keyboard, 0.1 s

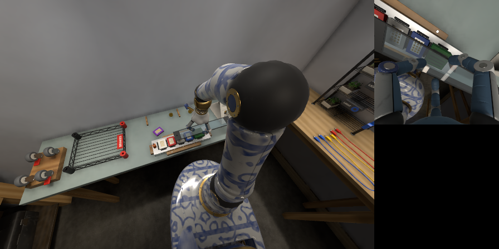R 64 577 386, -1 100 1, 94 0 34, 53, tips 0 -31 139, 33 15 141, -33 15 141. Base. Camera 673, 0 81 58, 100 0 0

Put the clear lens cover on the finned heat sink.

> a22 r1 s8 x15
